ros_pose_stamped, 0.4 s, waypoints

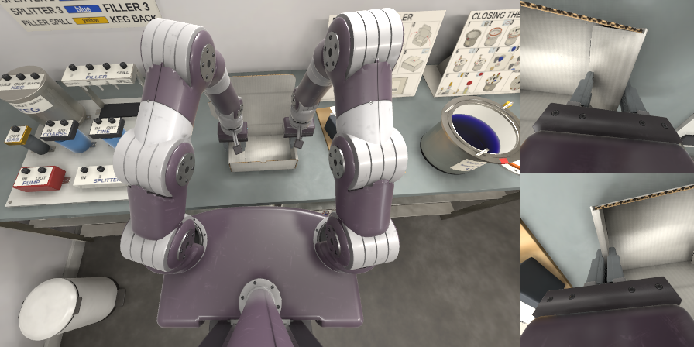R 425 -123 60, -1 0 -100, -6 100 0, 9. L 420 91 44, 2 3 -100, -6 100 3, 48. Base. Head 0 66. Camera 2 -1 745, 40 0 -91, 0 -100 0
right_pose: {position: {x: 0.4245, y: -0.1232, z: 0.0605}, orientation: {x: 0.028, y: -1.000, z: -0.002, w: 0.007}}
right_gripper: {position: 0.0086}
left_pose: {position: {x: 0.4200, y: 0.0914, z: 0.0441}, orientation: {x: -0.029, y: 0.999, z: 0.016, w: 0.010}}
left_gripper: {position: 0.0479}
base: {forward: 0.0000, left: 0.0000, turn_left: 0.000}
head: {pan: -0.001, tilt: 1.152}

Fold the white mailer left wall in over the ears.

right_pose: {position: {x: 0.4246, y: -0.1233, z: 0.0608}, orientation: {x: 0.027, y: -1.000, z: -0.001, w: 0.008}}
right_gripper: {position: 0.0004}
left_pose: {position: {x: 0.4200, y: 0.1015, z: 0.0291}, orientation: {x: -0.029, y: 0.996, z: 0.079, w: 0.001}}
left_gripper: {position: 0.0148}
base: {forward: -0.0001, left: 0.0000, turn_left: 0.000}
